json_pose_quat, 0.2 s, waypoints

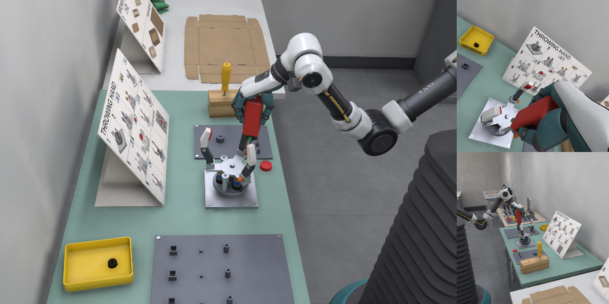R 572 -271 272, 0 0 -100, 93 -36 0, 35, tips 19 22 124, 20 72 125, 4 72 125, -14 68 121, -28 68 109. Base. Camera 917 653 1013, -22 -72 -66, -97 25 6
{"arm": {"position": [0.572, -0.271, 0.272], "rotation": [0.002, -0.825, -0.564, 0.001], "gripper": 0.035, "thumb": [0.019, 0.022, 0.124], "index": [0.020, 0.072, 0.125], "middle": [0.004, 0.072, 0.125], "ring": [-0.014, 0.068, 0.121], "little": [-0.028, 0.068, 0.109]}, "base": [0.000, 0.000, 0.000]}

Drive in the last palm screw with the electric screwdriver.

{"arm": {"position": [0.572, -0.271, 0.275], "rotation": [0.003, -0.787, -0.617, 0.001], "gripper": 0.021, "thumb": [0.020, 0.062, 0.108], "index": [0.020, 0.048, 0.119], "middle": [0.004, 0.059, 0.122], "ring": [-0.013, 0.063, 0.120], "little": [-0.028, 0.067, 0.109]}}
